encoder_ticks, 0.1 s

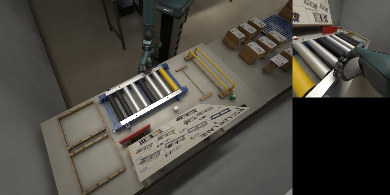R joints -22 49 119 -32 37, 549 228 80, 6 42 -91, 99 -12 1, 16, tips 18 29 125, 28 62 125, 6 59 119. Torso joints 742. Base. Camera 1039 593 902, -34 -28 -90, -59 81 -3
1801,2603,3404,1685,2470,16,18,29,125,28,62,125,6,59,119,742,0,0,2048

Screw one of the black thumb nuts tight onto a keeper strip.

1801,2607,3403,1671,2485,1,33,69,105,21,42,115,5,43,111,742,0,0,2048
